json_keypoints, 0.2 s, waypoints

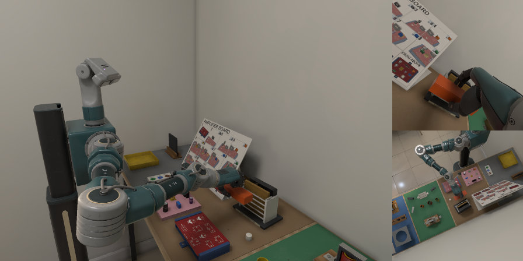R 466 -344 934, 51 4 -86, 86 8 51, 45, tips 15 17 124, 24 76 125, 6 76 125, -10 43 56, -22 42 51. Base. Camera -52 -973 1415, 47 83 -30, 87 -49 0
{"arm": {"points": [405.4, -348.7, 1037.6, 438.4, -346.6, 917.8, 493.8, -341.2, 950.6], "thumb": [15.1, 16.7, 124.3], "index": [23.5, 76.3, 125.2], "middle": [6.5, 76.4, 125.4], "ring": [-10.0, 42.6, 56.0], "little": [-21.9, 41.9, 50.8]}, "base": [0.0, 0.0, 0.000]}

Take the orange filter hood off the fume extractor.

{"arm": {"points": [390.1, -344.0, 988.8, 428.8, -340.7, 872.6, 471.4, -336.7, 897.5], "thumb": [16.2, 39.2, 119.4], "index": [22.4, 65.5, 123.3], "middle": [6.2, 65.5, 122.4], "ring": [-10.1, 42.8, 56.0], "little": [-21.5, 41.9, 50.7]}}
